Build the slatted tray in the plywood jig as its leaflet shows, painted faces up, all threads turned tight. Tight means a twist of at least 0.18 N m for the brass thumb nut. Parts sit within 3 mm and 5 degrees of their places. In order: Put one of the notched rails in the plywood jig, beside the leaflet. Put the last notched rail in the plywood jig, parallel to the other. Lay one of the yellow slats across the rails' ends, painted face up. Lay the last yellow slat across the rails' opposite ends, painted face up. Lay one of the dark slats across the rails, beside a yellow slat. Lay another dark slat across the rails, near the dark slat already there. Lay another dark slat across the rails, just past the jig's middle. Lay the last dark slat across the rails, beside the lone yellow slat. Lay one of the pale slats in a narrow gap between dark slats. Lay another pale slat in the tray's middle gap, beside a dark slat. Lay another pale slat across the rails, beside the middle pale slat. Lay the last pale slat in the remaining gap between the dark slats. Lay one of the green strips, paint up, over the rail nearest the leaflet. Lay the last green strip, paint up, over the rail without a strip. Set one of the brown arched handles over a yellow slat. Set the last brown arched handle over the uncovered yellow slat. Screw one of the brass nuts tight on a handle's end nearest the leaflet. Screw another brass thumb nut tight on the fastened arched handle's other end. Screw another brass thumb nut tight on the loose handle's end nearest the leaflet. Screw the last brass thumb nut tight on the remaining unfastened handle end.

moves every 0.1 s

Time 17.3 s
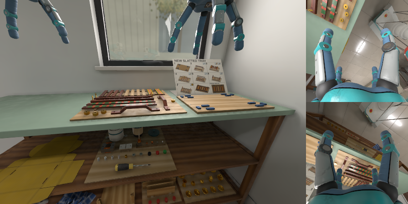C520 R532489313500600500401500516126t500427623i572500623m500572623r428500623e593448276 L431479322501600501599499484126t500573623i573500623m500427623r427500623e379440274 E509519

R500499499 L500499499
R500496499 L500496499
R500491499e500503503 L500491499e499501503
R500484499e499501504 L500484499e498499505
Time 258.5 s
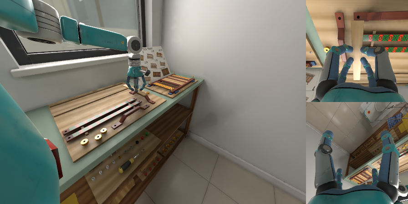C532 R576483283500600500426500567126t500427623i572500623m500572623r428500623e606458224 L481558379500600500506500400028t500520622i521500622m500479622r478500622e422490338 E542532

hold
hold
B506500500
B517500500
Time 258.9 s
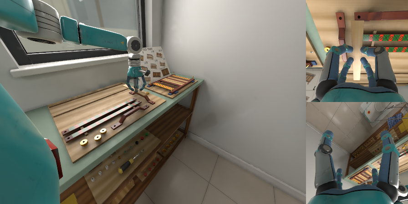C532 R576483283501600500426500567126t500427623i572500623m500572623r428500623e606458224 L481558379501600500506500400028t500520622i522500622m500479622r478500622e422490338 E542532

B529500500
B540500500
B549500500
B557500500
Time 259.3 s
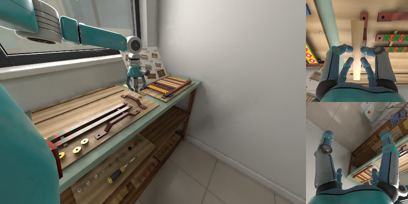C532 R576483283501600500426500567126t500427623i572500623m500572623r428500623e606458224 L481558379500600500506500400028t500520622i522500622m500478622r478500623e422490338 E542532

B562500500
B565500500
B565500500
B562500500
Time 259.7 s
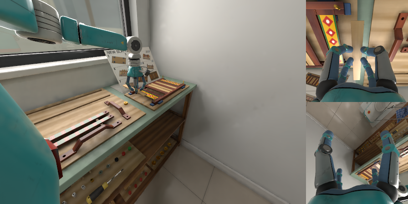C532 R576483283500600500426500567126t500427623i572500623m500572623r428500623e606458224 L481558379500600500506500400029t500520622i521500622m500478622r478500623e422490338 E542532

B557500500
B550500500
B540500500
B528500500
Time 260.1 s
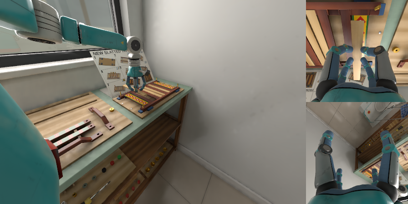C532 R576484283500600500426500567126t500427623i572500623m500572623r428500623e604458222 L481558378500600500506500400029t500520622i521500622m500478622r478500623e421490336 E542532

B516500500
hold
hold
hold
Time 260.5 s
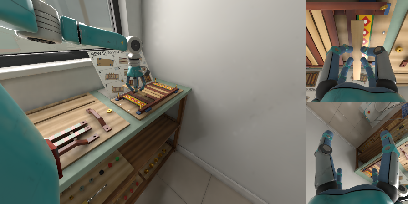C532 R576483283500600500426500567126t500427623i572500623m500572623r428500623e606458224 L481558379500600500506500400029t500520622i521500622m500478622r478500623e422490338 E542532

hold
R500499500 L504499502 B500500500
L509499503
L519500507
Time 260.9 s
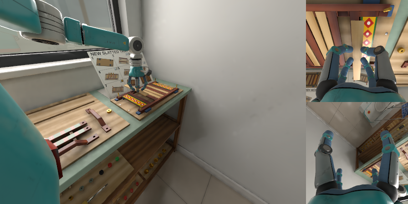C532 R576483283500600500426500567126t500427623i572500623m500572623r428500623e606458224 L484558380500600500506500400029t500520622i521500622m500478622r478500623e424490339 E542532

L526504510
L522514509
L514523506
L506521502
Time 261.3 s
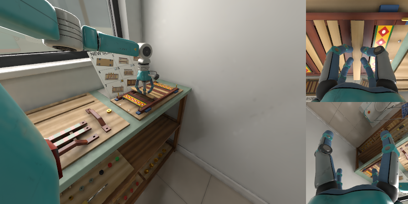C532 R576483283500600500426500567126t500427623i572500623m500572623r428500623e606458224 L492565383500600500506500400029t500520622i521500622m500478622r478500623e436495339 E542532

L501513500
L499505499
hold
hold
hold
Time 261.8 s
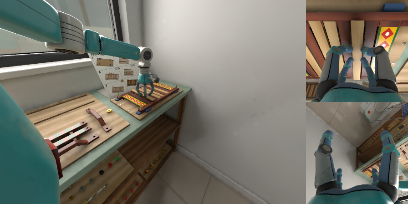C532 R576483283500600500426500567126t500427623i572500623m500572623r428500623e606458224 L493568383500600500506500400029t500520622i521500622m500478622r478500623e437497339 E542532

L499499500500499501500
L498501500
L498503500501499500500
L498504499501499500500
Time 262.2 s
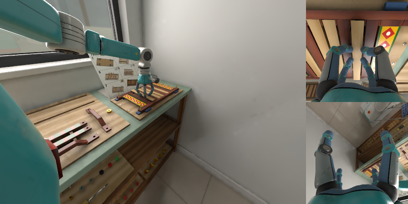C532 R576483283500600500426500567126t500427623i572500623m500572623r428500623e606458224 L492569383500600500507500400029t500520622i521500622m500478622r478500623e437498339 E542532

L499503499
L501501500
hold
L499499498
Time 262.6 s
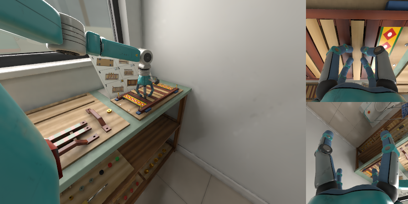C532 R576483283500600500426500567126t500427623i572500623m500572623r428500623e606458224 L492570384499600501507501400029t500520622i521500622m500478622r478500623e438498339 E542532

hold
L500499498499500499500
L501499498
L502499500499500499500
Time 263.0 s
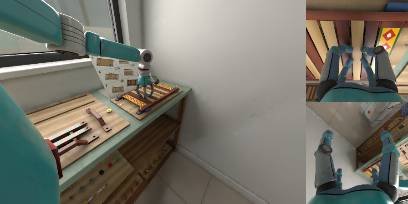C532 R576483283500600500426500567126t500427623i572500623m500572623r428500623e606458224 L492570383500600500507500400029t500520622i521500622m500478622r478500623e438498339 E542532

L501498500
L499498498
L499499498
L499500499
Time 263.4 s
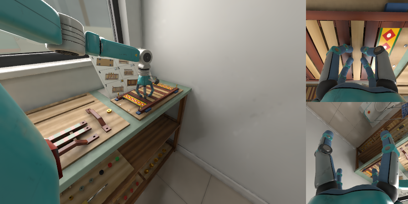C532 R576483283500600500426500567126t500427623i572500623m500572623r428500623e606458224 L492570383501600500507499400029t500520622i521500622m500478622r478500623e437498338 E542532

L499500500
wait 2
Lt500494497i490500496m500512495r512500495
Lt500500499i497500498m500504498r504500498
Lt500507501i505500501m500495500r496500500
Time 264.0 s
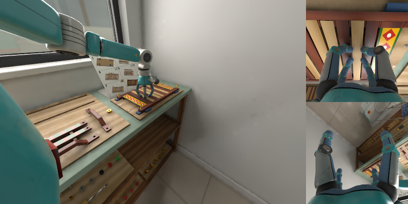C532 R576483283500600500426500567126t500427623i572500623m500572623r428500623e606458224 L492570383501600499507499400029t500521622i521500622m500478622r478500623e438498339 E542532

Lt500509501i508500501m500492500r492500500
L499500500t500509502i509500502m500491502r491500501
Lt500504500i508500501m500491501r491500501
Lt500501500i507500501m500493501
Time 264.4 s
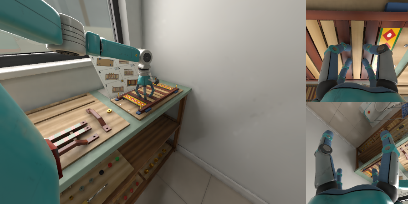C532 R576483283500600500426500567126t500427623i572500623m500572623r428500623e606458224 L492570383501600500507499400044t500530623i527500623m500472622r471500623e438498339 E542532

Li506500501m500494501r495500501
L499498499500500501500m500495501
L499492499501500501500
L496484496501495501500m500498501r501500500
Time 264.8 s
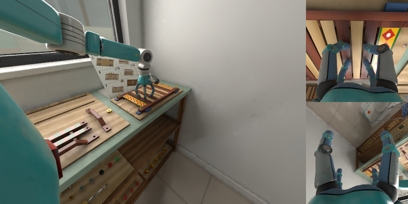C532 R576483283500600500426500567126t500427623i572500623m500572623r428500623e606458224 L492569383500600500507500400049t500530623i532500623m500467623r467500624e437498339 E542532

L490475490500486500500i499500500m500502500r503500500
L481474480500474500500i497500500m500504500
L472481470500462500500
L466489463500454500500
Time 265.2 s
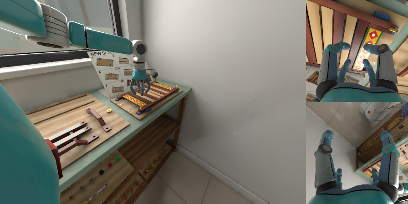C532 R576483283500600500426500567126t500427623i572500623m500572623r428500623e606458224 L485561375500600500542500409047t500530623i531500624m500469623r469500623e424492338 E542532

L464493461500450500500r501500500
L465496461500450500500
L466498461500450500500
L469498465500455500500
